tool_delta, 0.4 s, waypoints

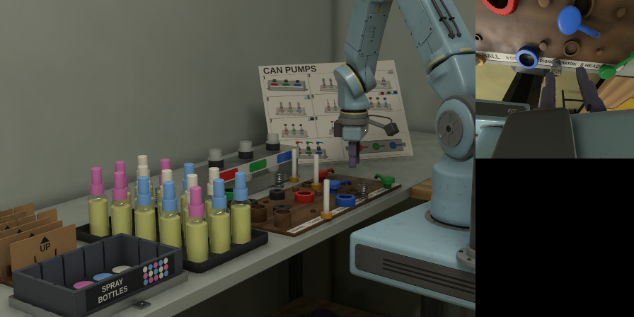R 259 422 1783, 0 100 1, 32 0 95, 31. Base. Camera 1298, 0 22 97, 100 2 0

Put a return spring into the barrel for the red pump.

R473485518500500499500 B500500500
